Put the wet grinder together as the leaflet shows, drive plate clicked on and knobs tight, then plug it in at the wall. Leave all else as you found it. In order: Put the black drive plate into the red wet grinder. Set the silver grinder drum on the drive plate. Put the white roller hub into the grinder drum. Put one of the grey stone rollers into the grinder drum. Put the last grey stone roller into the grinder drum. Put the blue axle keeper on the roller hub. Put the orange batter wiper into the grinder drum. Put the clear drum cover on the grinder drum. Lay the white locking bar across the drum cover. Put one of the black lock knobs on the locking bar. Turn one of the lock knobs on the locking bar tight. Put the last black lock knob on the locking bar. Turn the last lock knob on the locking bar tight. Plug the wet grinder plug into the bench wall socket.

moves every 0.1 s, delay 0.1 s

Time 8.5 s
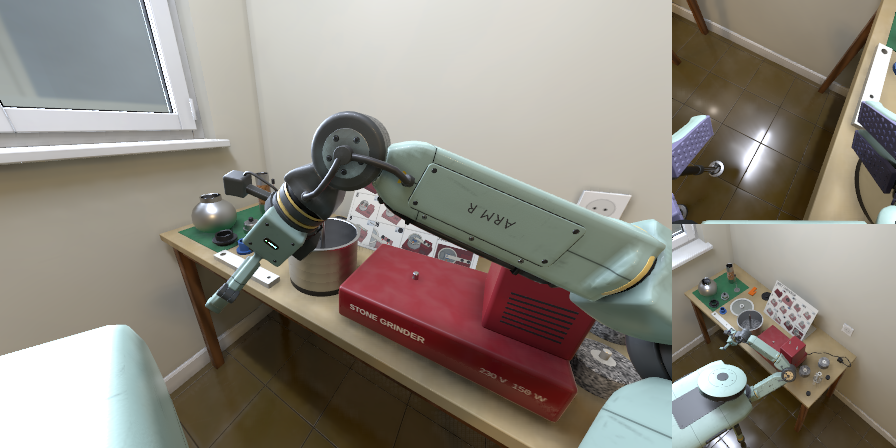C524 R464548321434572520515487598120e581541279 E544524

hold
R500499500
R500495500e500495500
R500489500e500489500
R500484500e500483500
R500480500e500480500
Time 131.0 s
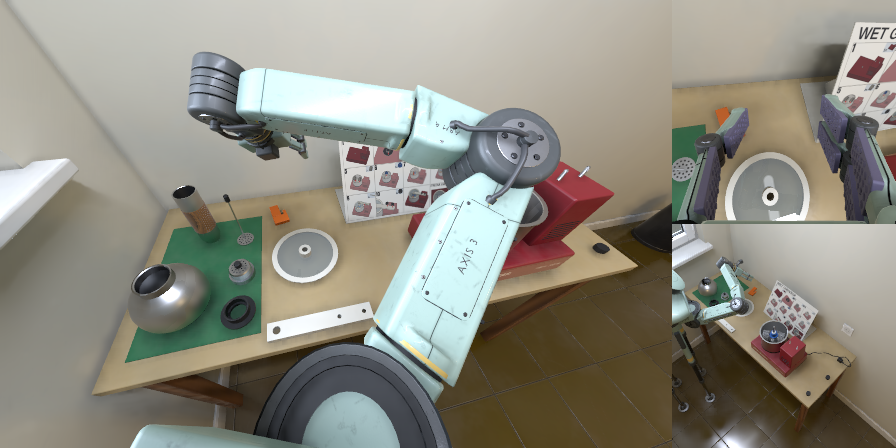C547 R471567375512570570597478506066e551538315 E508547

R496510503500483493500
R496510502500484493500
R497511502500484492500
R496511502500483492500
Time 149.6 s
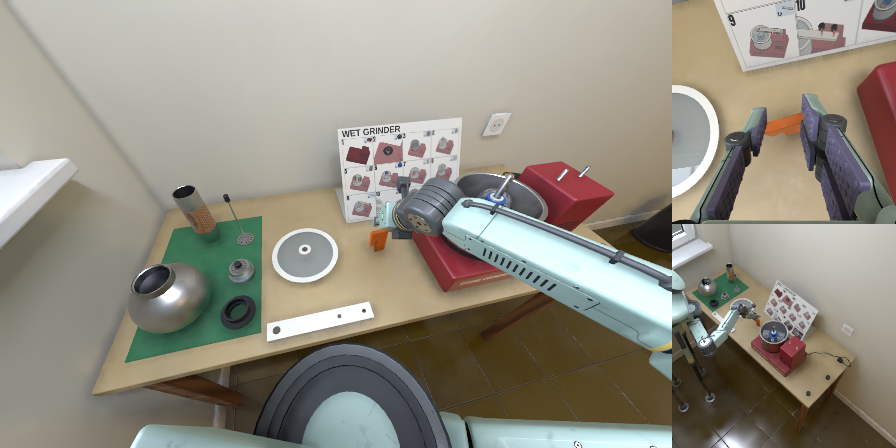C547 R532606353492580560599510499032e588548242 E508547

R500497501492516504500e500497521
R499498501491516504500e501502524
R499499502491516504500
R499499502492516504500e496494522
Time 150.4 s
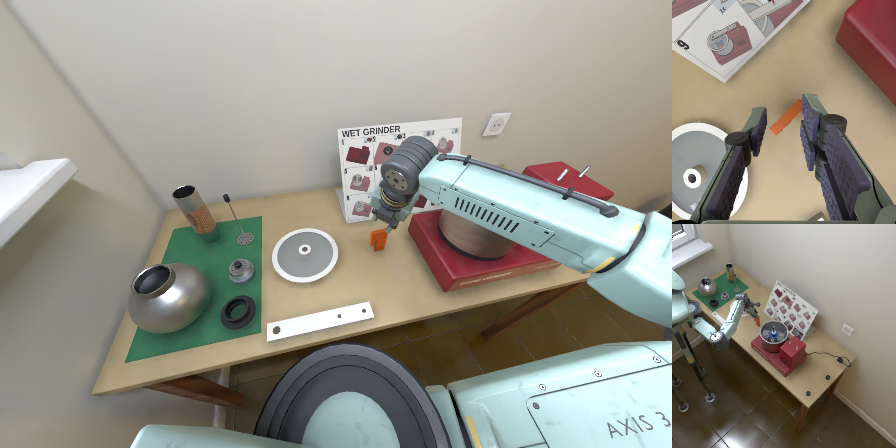C547 R531604355505593537583517447032e586545264 E508547

R499502502492516504500e499509522
R500503502491516505500e499512522
R499503501491516505500
R499503500492516504500
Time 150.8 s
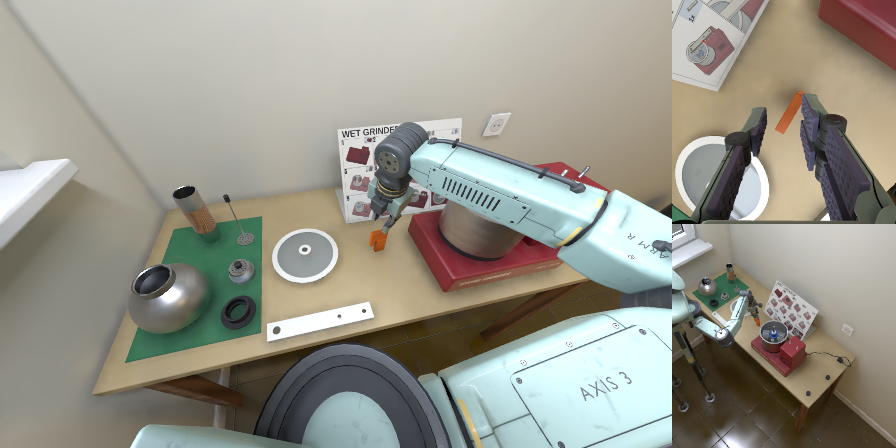C547 R531605355505597523567514427032e585548272 E508547

R499504500492516504500
R500505500491516504500
R499504501492516504500
R499504500492516504500
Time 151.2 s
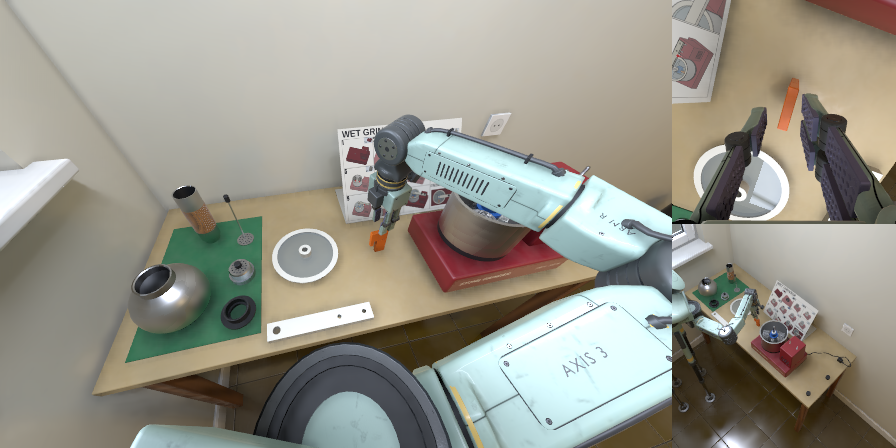C547 R531607355503599510546507412032e583548278 E508547

R499504500492515504500e496499510
R500503500494511503500e497498506
R500501500497505502500
hold
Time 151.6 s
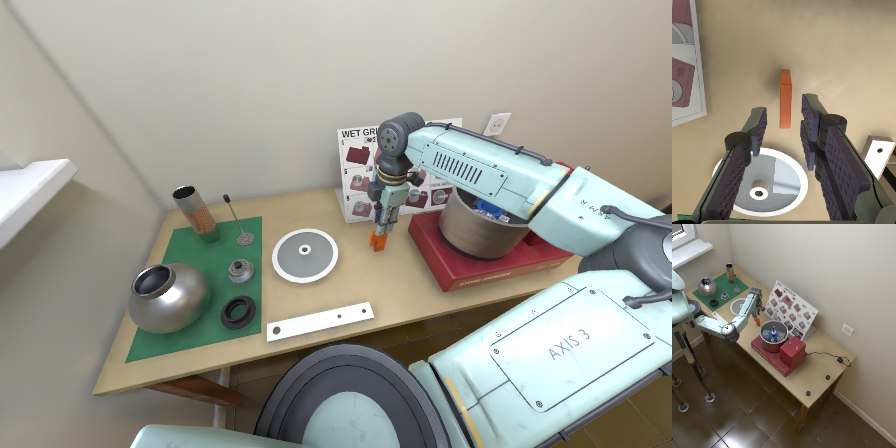C547 R530609355499600500529500404032e582548281 E508547

R500500500500500500500
hold
R500506500
R500514500
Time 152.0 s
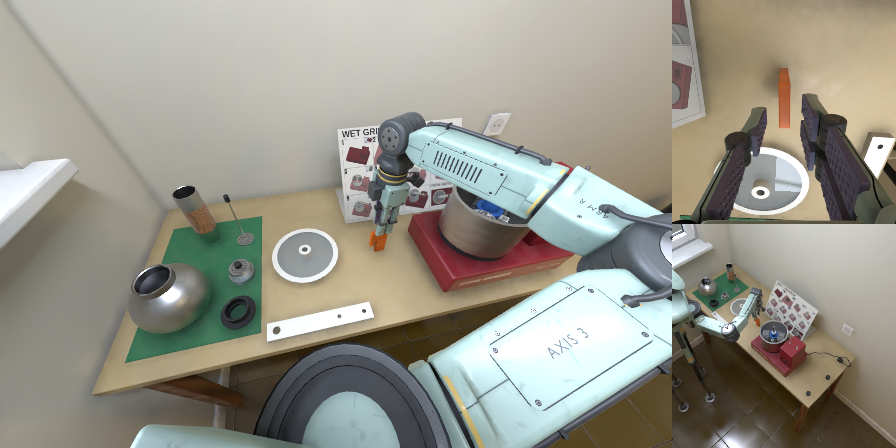C547 R530609355498600499528500404032e582548281 E508547

R500519500
R500519500500499500500
R500516500e501505501
R500512500
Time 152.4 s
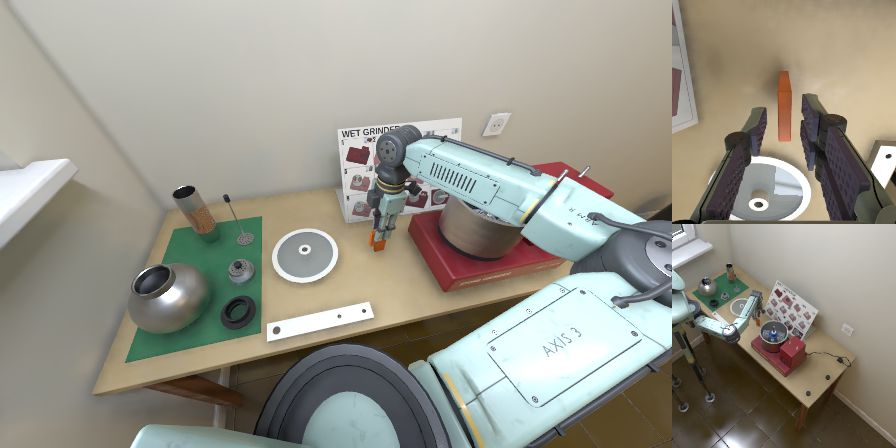C547 R530617355498600499529500404032e583552282 E508547

R500507499
hold
hold
R500500501500500500468
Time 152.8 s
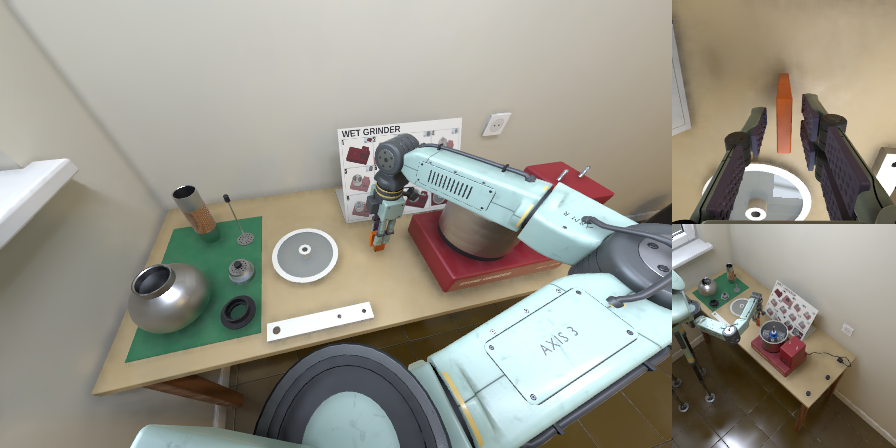C547 R530619355498600499529500404032e583553282 E508547

hold
R500500500
hold
hold
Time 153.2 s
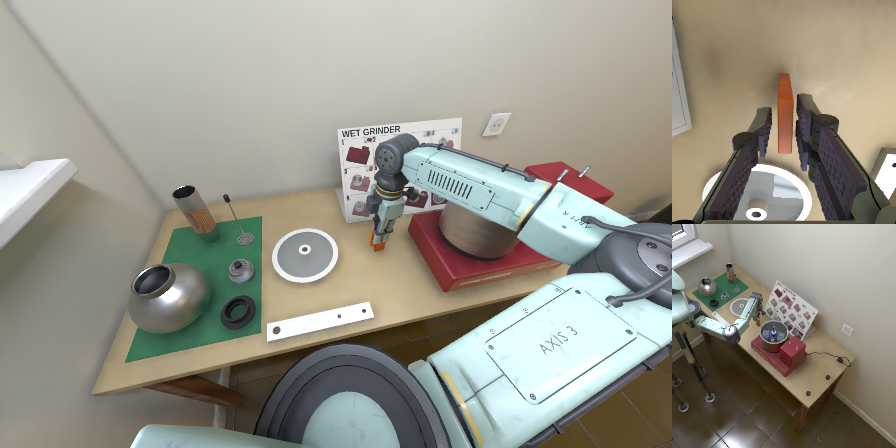C547 R530619355498600499529500404014e583553282 E508547

hold
hold
hold
hold
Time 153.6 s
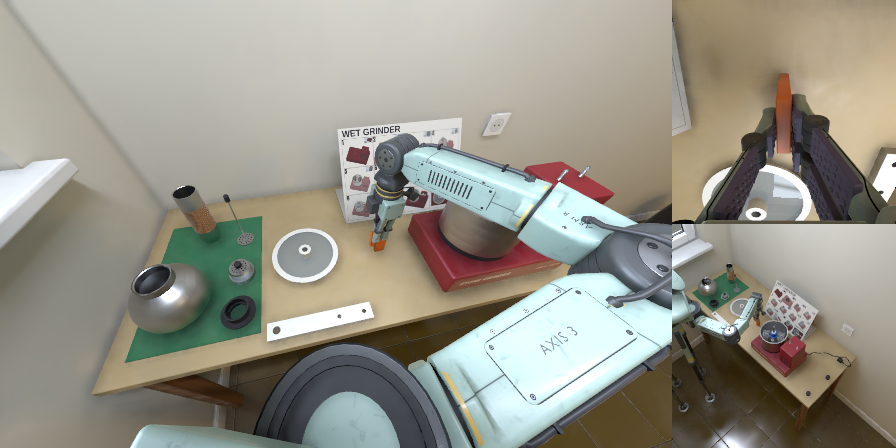C547 R530619355498600499529500404011e583553282 E508547

hold
R500488500
R500476499
R499464494e497482493
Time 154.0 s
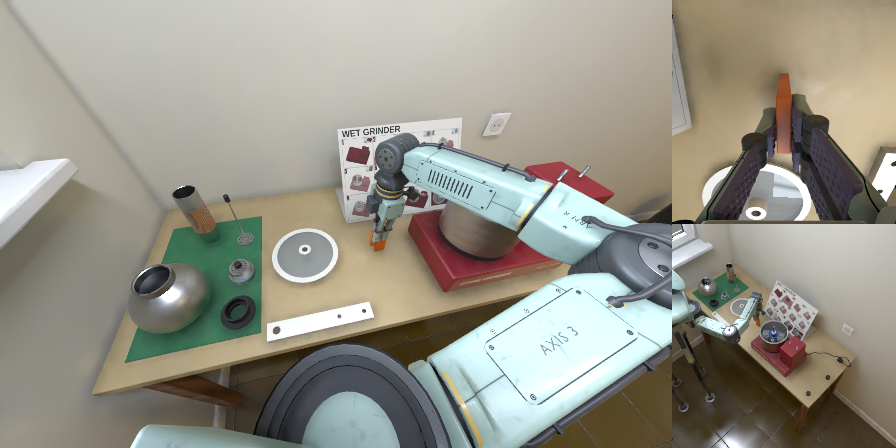C547 R530617355498600499529500404011e583552282 E508547

R497457489e496477489
R495454482e498480486
R493456475e503494486
R491465464e505499482
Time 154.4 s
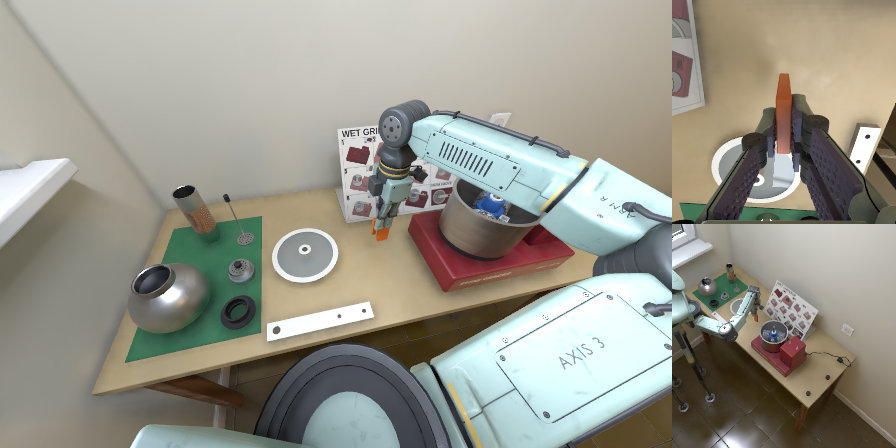C547 R529597349498600500529500404011e582544275 E508547

R488476455e506497474
R487487451e505495470
R486494448e506498468
R486499448e506501468
